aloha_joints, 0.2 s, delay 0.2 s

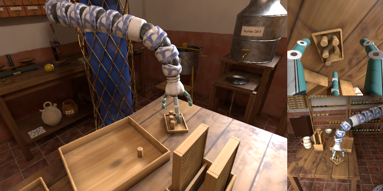R joints -12 27 -26 -2 -10 -22 16, 598 441 82, 9 14 -99, 61 77 16, 140, tips 0 -78 147, 67 39 147, -67 39 146. Torso joints 675. Camera 1280 286 539, -88 -1 -48, 2 100 -5
[-0.213, 0.467, -0.460, -0.038, -0.169, -0.384, 0.271, 0.98, 0.000, -0.078, 0.147, 0.067, 0.039, 0.147, -0.067, 0.039, 0.146, 0.675]

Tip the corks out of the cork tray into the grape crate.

[-0.377, 0.442, -0.343, 0.013, -0.158, -0.472, 0.358, 0.98, 0.000, -0.078, 0.147, 0.067, 0.038, 0.146, -0.068, 0.039, 0.146, 0.675]
